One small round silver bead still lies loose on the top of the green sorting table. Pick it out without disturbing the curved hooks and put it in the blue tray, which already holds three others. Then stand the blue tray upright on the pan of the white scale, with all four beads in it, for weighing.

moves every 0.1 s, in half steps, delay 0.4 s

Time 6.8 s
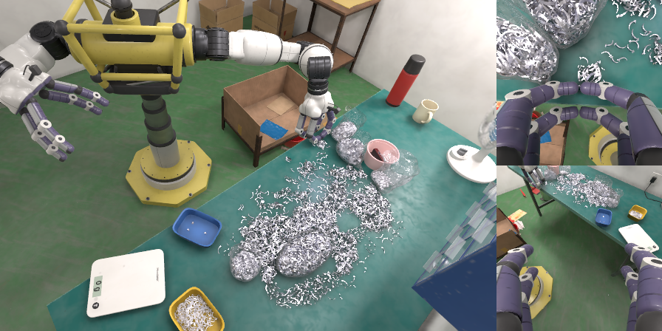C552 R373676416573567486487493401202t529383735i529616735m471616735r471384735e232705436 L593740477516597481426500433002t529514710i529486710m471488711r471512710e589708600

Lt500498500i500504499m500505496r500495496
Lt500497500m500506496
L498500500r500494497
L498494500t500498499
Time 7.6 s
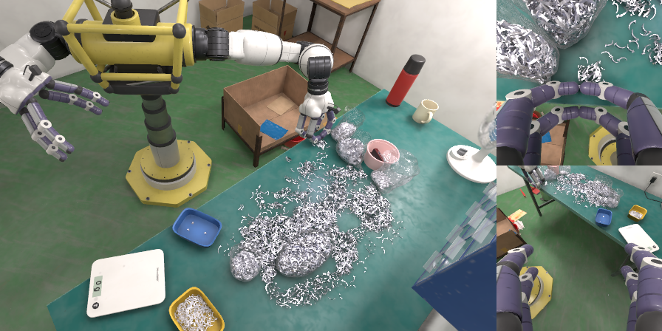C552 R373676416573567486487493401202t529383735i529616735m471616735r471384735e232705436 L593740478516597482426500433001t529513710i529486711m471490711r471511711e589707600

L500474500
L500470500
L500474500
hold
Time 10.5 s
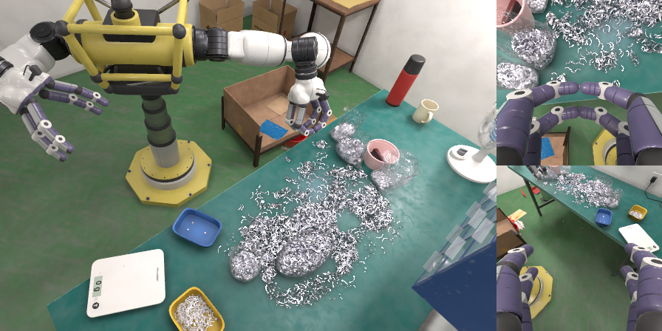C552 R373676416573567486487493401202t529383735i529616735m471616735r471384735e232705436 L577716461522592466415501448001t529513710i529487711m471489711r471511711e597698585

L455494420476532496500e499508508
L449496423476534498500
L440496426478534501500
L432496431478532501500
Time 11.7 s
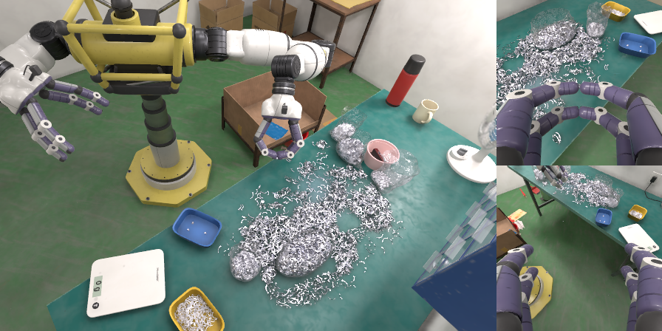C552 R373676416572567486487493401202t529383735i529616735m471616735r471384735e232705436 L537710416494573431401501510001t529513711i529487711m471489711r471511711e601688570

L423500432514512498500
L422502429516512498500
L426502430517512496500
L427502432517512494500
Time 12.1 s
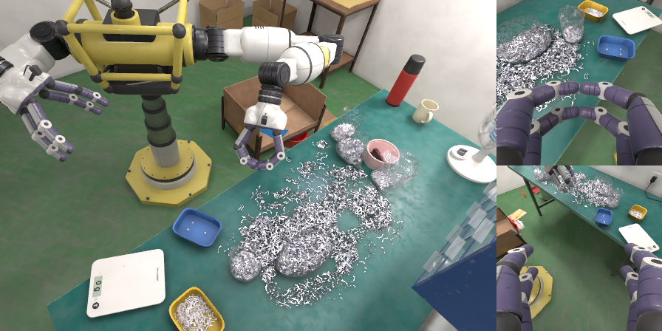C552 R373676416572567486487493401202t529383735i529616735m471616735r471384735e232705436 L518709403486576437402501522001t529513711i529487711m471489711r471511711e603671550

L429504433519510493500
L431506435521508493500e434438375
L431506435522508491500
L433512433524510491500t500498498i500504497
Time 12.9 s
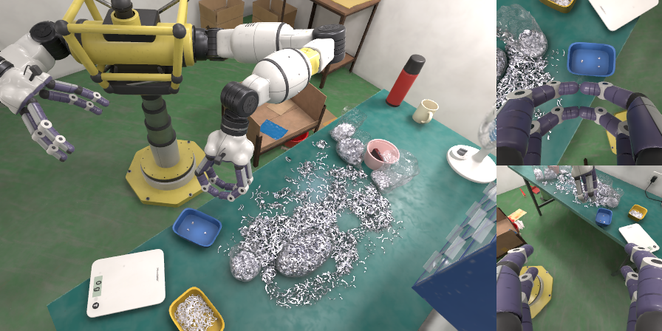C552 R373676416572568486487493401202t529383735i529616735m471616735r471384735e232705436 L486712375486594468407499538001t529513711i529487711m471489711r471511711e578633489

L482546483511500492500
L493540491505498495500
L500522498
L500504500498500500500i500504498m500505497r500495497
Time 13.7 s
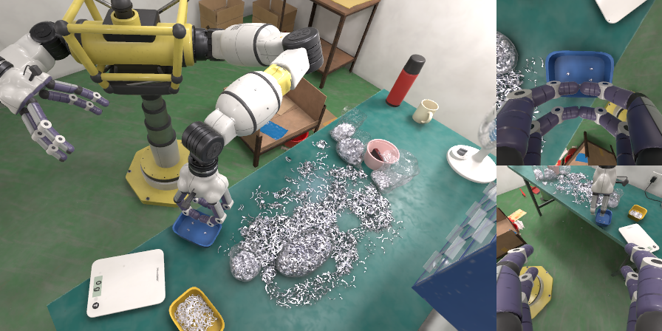C552 R373676416573567486487493401202t529383735i529616735m471616735r471384735e232705436 L475725366495599491408500540001t529513710i529487711m471489711r471511711e553626464

L502514498
L502530498
L502540500
L502534500
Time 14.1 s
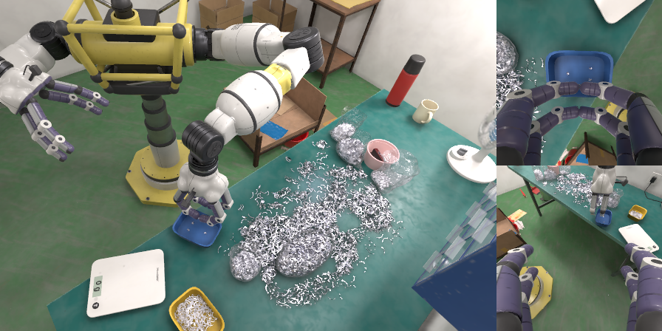C552 R373676416573567486487493401202t529383735i529616735m471616735r471384735e232705436 L475725366495599490409500541001t529513710i529487711m471489711r471511711e553626464

L502526500e503514494
L500522500e505514497
L500518500e503510496
L500512500e500504498
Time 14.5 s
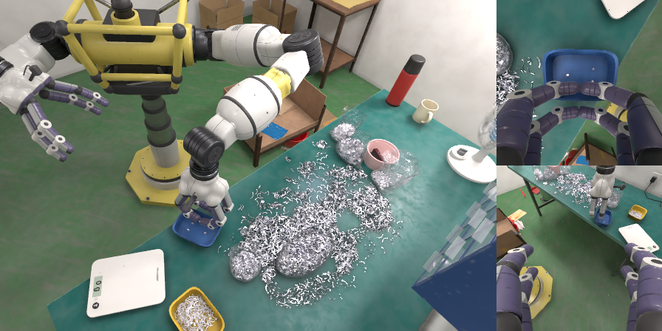C552 R373676416573567486487493401202t529383735i529616735m471616735r471384735e232705436 L475732366496599490409500541001t529513710i529487711m471489711r471511711e553628463

L500504500e500504498
hold
L500500500
hold
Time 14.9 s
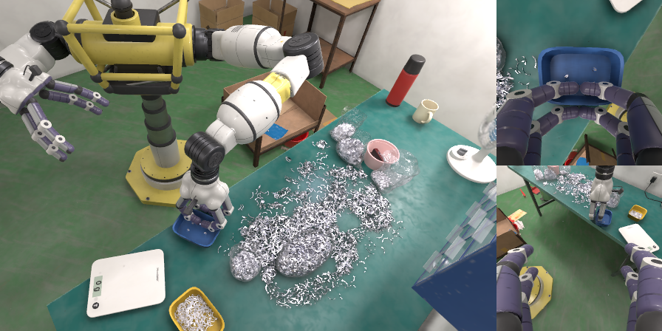C552 R373676416573567486487493401202t529383735i529616735m471616735r471384735e232705436 L475735366495599490409500541001t529513710i529487711m471489711r471511711e554630463

hold
L500500500500502498500t500499500i500501500m500501500r500499500
Lt500501500i500499500m500499500r500501500
L500500500500500500500t500504500i500497500m500497500r500503500
Lt500506500i500494500m500495500r500505500
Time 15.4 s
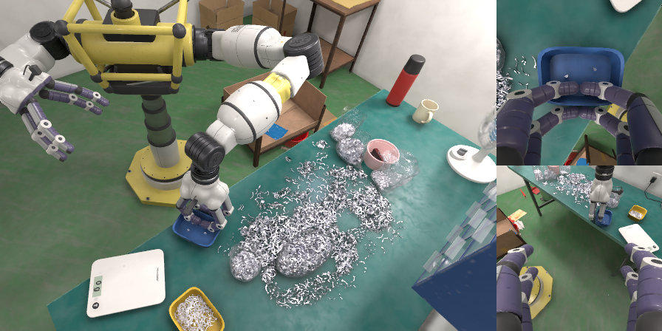C552 R373676416573567486487493401202t529383735i529616735m471616735r471384735e232705436 L475736366495599490409500541001t529513710i529487711m471489711r471511711e554630463

Lt500505500i500494500m500491499r500509499
Lt500503500m500493499r500507499
Lm500496499
Lr500501500
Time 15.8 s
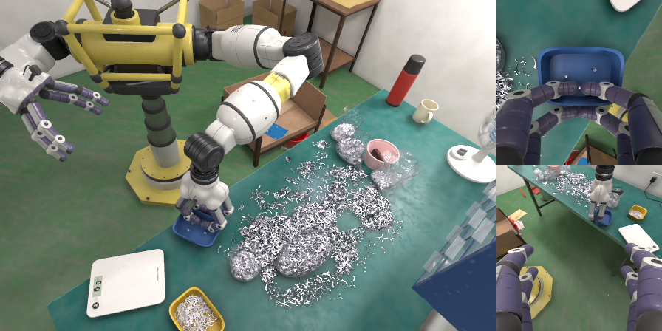C552 R373676416573567486487493401202t529383735i529616735m471616735r471384735e232705436 L475736366496599490409500541008t529517710i529484711m471486712r471514712e554630463

hold
hold
L500492500
L500484500
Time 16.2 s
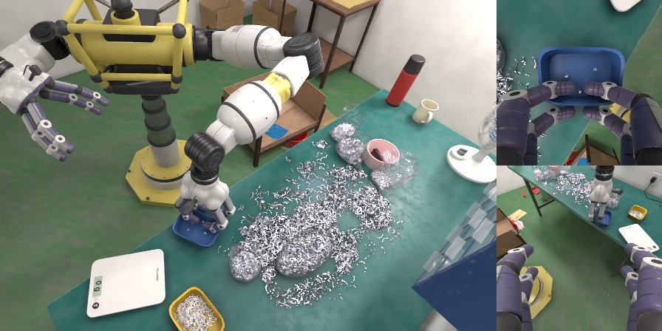C552 R373676416573567486487493401202t529383735i529616735m471616735r471384735e232705436 L475736366496599490409500541015t529520710i529480711m471480711r471520711e554630463

L500470500
L500462500
L498452500
L498450500
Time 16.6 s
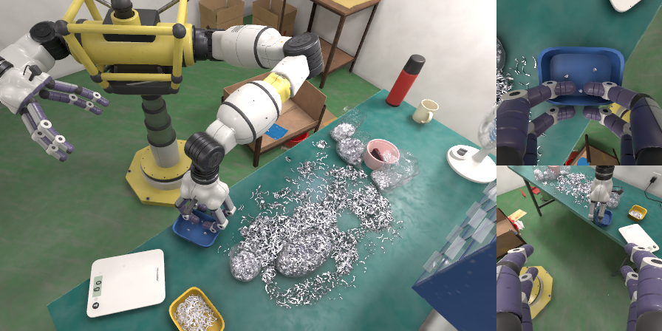C552 R373676416573567486487493401202t529383735i529616735m471616735r471384735e232705436 L475734366496599490409500541015t529520710i529480711m471480711r471520711e554630463

L500466500e497490504
Le500500500
L502504500
hold
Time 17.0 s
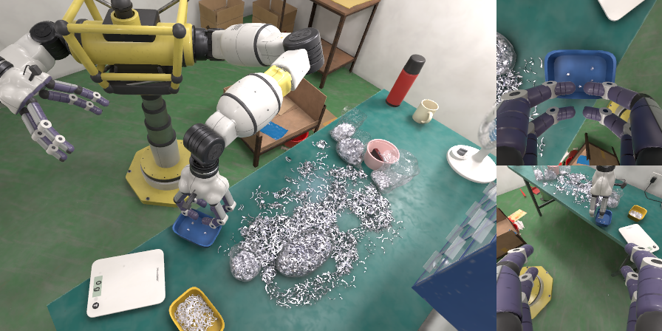C552 R373676416573567486487493401202t529383735i529616735m471616735r471384735e232705436 L475726366495599490409500541015t529520710i529480711m471480711r471520711e553627464

hold
hold
hold
R522504487500502500500t500511500i500490500m500490500r500510500 L500470500
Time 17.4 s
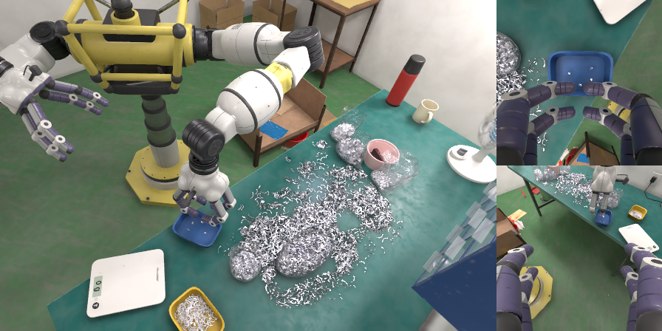C552 R373676416573567486487493401202t529383735i529616735m471616735r471384735e232705436 L475723366496599490409500541015t529520710i529480711m471479711r471520711e553625465

R547508473500504498500t500512500i500488500m500488500r500512500 L502438500
R571514458501506496500t500510500i500489500m500489500r500511500 L516412504494498501500e516474531
R580516450501508496500t500506499i500490499m500490499r500510499 L533412509487498504500
R591516445501508496500t500505500i500489500m500489500r500511500 L556418517478496509500
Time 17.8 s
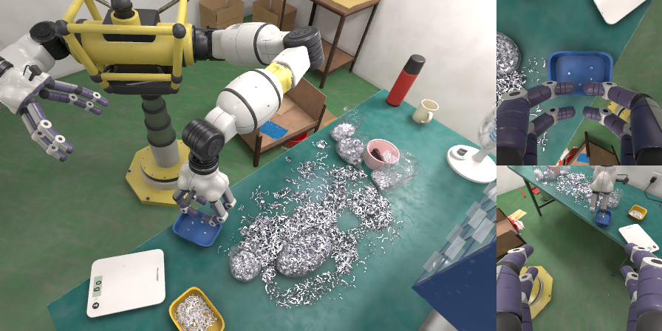C552 R373676416573567485487492401202t529384735i529616735m471616735r471384735e232705436 L475723366496599490409500541015t529520710i529480711m471479711r471520711e553625465

R594516443499510496500t500506500i500489500m500489500r500511500 L572430521472494512500
R596518444499510494500t500507500i500488500m500488500r500512500 L585442525468492511500e604528615
R596516444497510493500t500508500i500489500m500489500r500511500 L591454526468494511500
R594518439497510493500t500508500i500496500m500496500r500504500 L595462525470494512500
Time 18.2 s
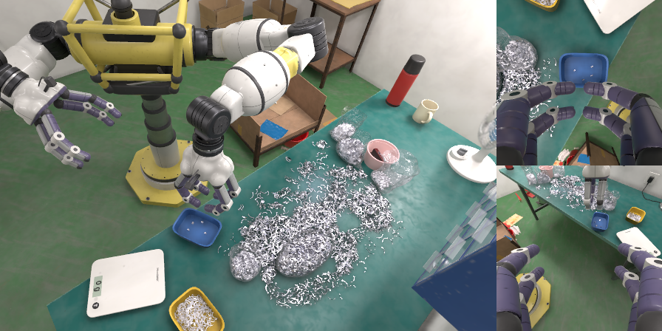C552 R391679405573566484483495402172t529400734i529597735m471597735r471403735e246706429 L481704367493598481408501539015t529520710i529480711m471480711r471520711e560620475

R596516442497512493500t500509500i500495500m500495500r500505500 L599466527470494514500
R594516443497512493500t500509500e575512483 L599470527468494513500e583584622
R596518442499512494500t500500501i500495500m500495500r500505500 L601472527468494511500e574598623
R596520442499510494500t500510501i500480500m500480500r500521500 L601472527468494511500
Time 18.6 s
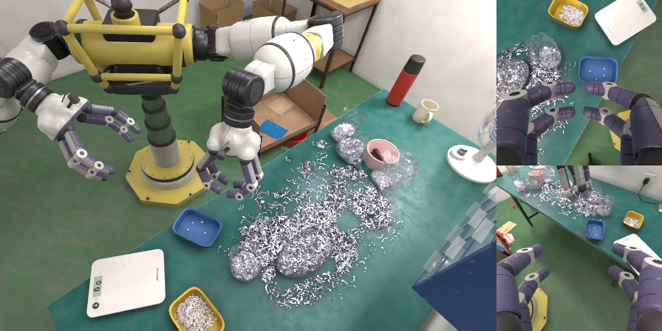C552 R411683393574564480477496403149t529410735i529584735m471584735r471416735e261707423 L500692371488590458406503534015t529520710i529480711m471479711r471520711e581627500

R594520439497510493500t500503500i500499500m500499500r500501500 L597470525468492511500
R596518442497512493500t500503499i500499500m500499500r500499500 L597472525468492511500
R594518443497512493500t500498499i500510500m500510500r500490500 L589476524470494512500
R594522443497512493500e575510499 L574480519474496508500
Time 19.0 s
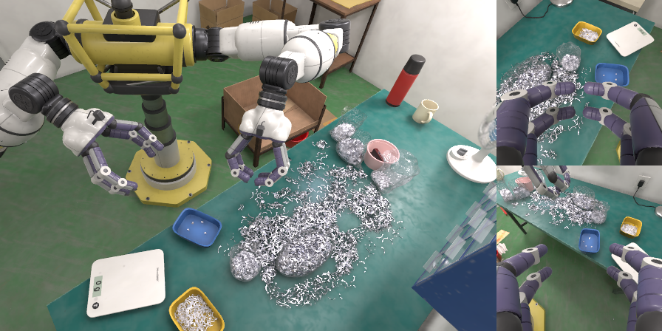C552 R428686382574563477472498404139t529415735i529579735m471579735r471421735e274707420 L517686375483579441405502530015t529520710i529480711m471479711r471520711e593640519

R593528445495512493500e574516503 L554486514481496505500
R589538445497512491500 L529492506
R585548448497510493500 L512498502496498501500
R571562458497508493500
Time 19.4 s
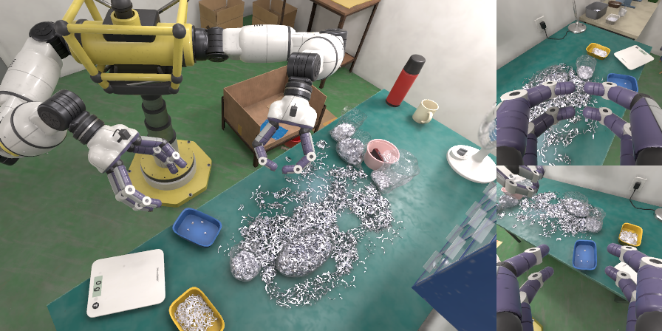C552 R448690369574561473466499406132t529420735i529578735m471578735r471422735e290706418 L537679379481563424403501525015t529520710i529480711m471479711r471520711e602660542

R553568470 L500502500
R531564482495506495500
R518552491e506540513
R507530497e503528509
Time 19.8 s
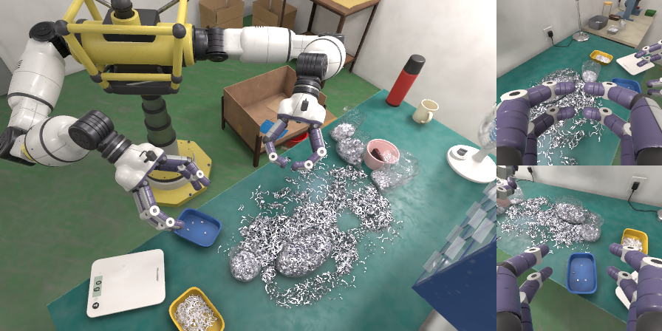C552 R466698358574560470461501408135t529420735i529580735m471580735r471420735e306707418 L542678380480557420403500524015t529520710i529480711m471479711r471520711e603669549

hold
hold
R500500500500500500500
R500504500
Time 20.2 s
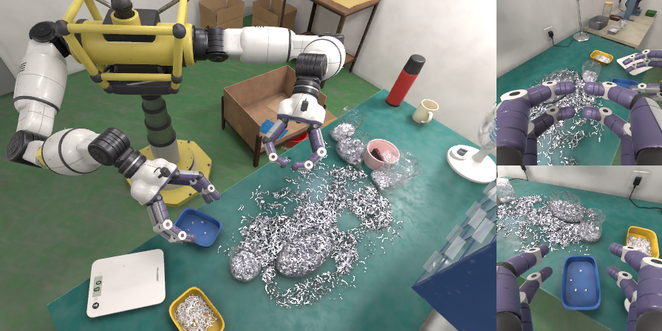C552 R473710354575558467459500409135t529420735i529580735m471580735r471420735e312715421 L542678380481557420403500524015t529520710i529480711m471479711r471520711e603669550

R500516498
R498532498
R498546498
R500548498
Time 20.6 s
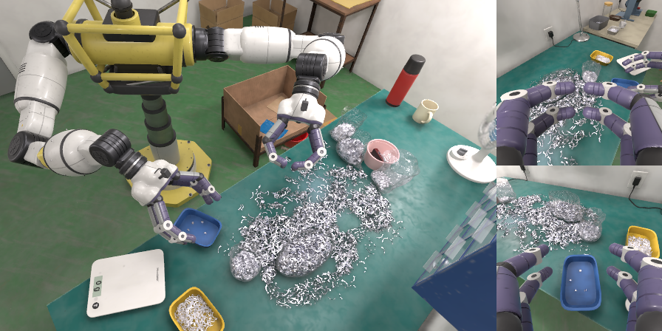C552 R473711354575557466459500409135t529420735i529580735m471580735r471420735e311715421 L542678380481557420403500524015t529520710i529480711m471479711r471520711e603669550

R500542500 L500500500
R500536500
R500528500
R500522500
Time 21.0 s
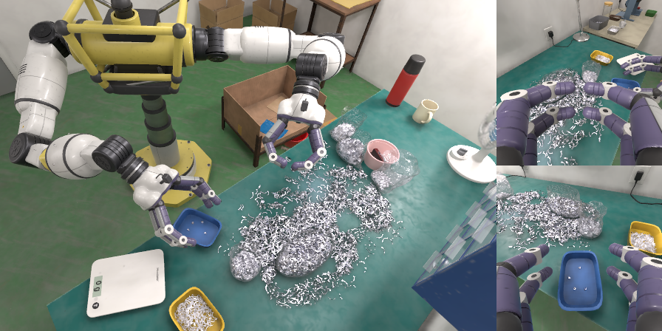C552 R472718354575558466459500409135t529420735i529580735m471580735r471420735e310718422 L542678380481557420403500524015t529520710i529480711m471479711r471520711e603669550

hold
hold
hold
R500500500
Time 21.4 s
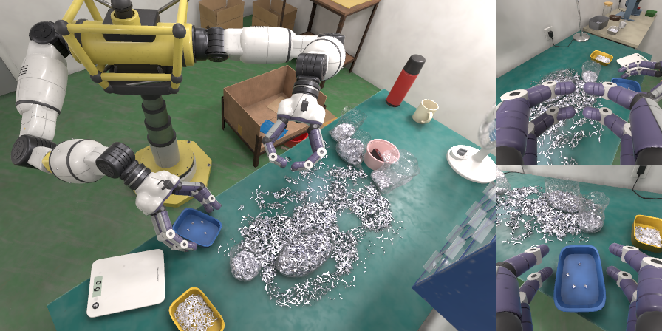C552 R472725354575557466459500409135t529420735i529580735m471580735r471420735e309722423 L542678380481557420403500524015t529520710i529480711m471479711r471520711e603669550

Rt500509500i500495500m500495500r500505500
Rt500515500i500489500m500489500r500511500
Rt500512500i500489500m500489500r500511500
Rt500505500i500489500m500489500r500511500
Rt500508500i500488500m500488500r500512500
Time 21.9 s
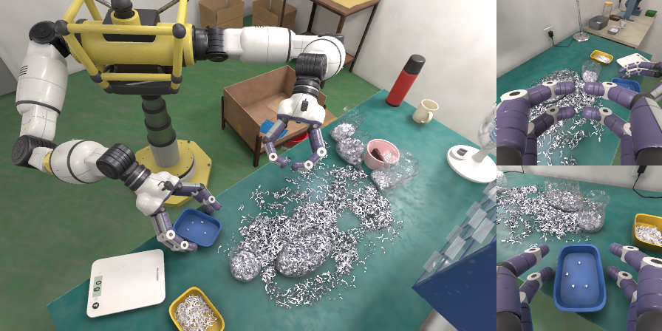C552 R472726354575557466459500409134t529420735i529580735m471580735r471420735e309723423 L542678380481557420403500524015t529520710i529480711m471479711r471520711e603669550

Rt500510500i500488500m500488500r500512500
Rt500501500i500498500m500498500r500502500
Rt500501499i500495499m500492499r500508499
Rt500506499i500488498m500484498r500516498
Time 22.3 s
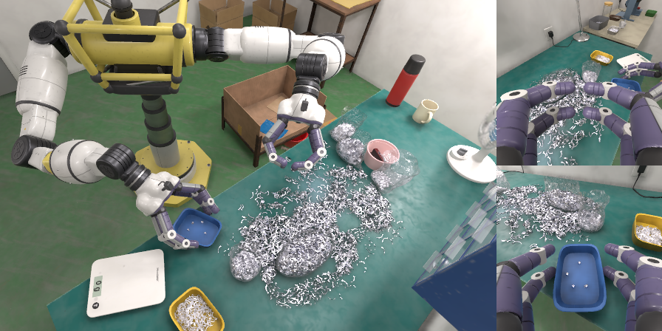C552 R472726354575557466459500409107t529434735i529566735m471566735r471434735e309723423 L542678380481557420403500524015t529520710i529480711m471479711r471520711e603669550

Rt500511498i500483497m500479497r500521497
Rt500508499i500488498m500480497r500520497
Ri500495499
R500498500t500495502i500511503m500493500r500507500
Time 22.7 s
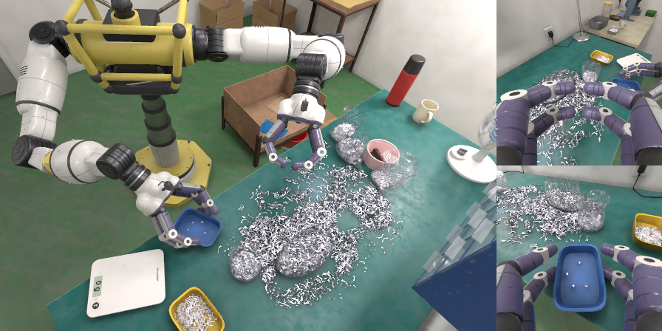C552 R472726354575557466459500409094t529439734i529559735m471563735r471437735e309723423 L542678380481557420403500524015t529520710i529480711m471479711r471520711e603669550

R500490500m500491500r500508500
R500480500500502500500m500490500r500509500e508496499
R500472502m500488499r500511499
R500466502500504502500m500487499r500513499
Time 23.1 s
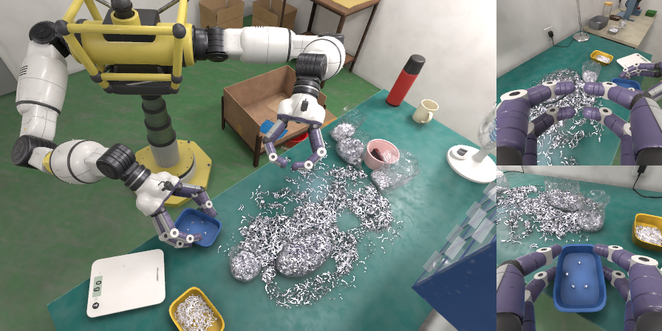C552 R472726354575557466459500409068t529450733i529543732m471562735r471438735e309723423 L542678380481557420403500524015t529520710i529480711m471479711r471520711e603669550

R495456493500510502500m500486499r500514499
R486448486500516500500m500485499r500515499
R468448471500524500500m500484498r500516498
R450456454500528500500m500483498r500518498
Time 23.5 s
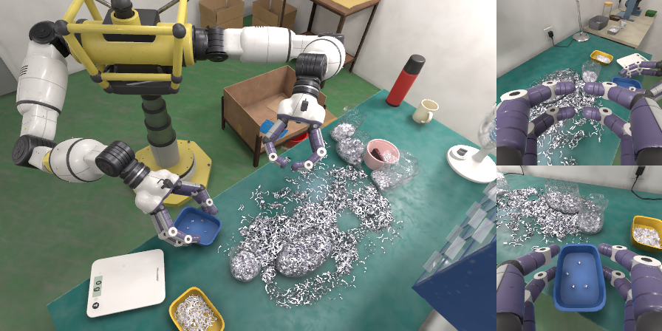C552 R472722354575557466458500409084t529445735i529555735m471562735r471437735e310722423 L542678380481557420403500524015t529520710i529480711m471479711r471520711e603669550

R442468443500528500500m500482498r500519498e487484494
R435478435500530502500m500481498r500520498e486490496
R433488435498532502500m500480497r500521497
R433496435498532502500m500479497r500522497
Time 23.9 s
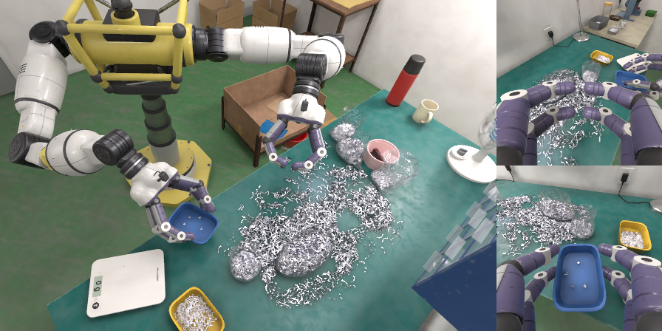C552 R469712350570558458448500415085t529445735i529555735m471562735r471438735e310716421 L542678380481557420403500524015t529520710i529480711m471479711r471520711e603669550

R431500433498532502500m500477497r500523497
R433502433500530500500m500476496r500524496
R433506433500532500500m500475496r500525496
R433510433498532502500m500474496r500526496e500500500
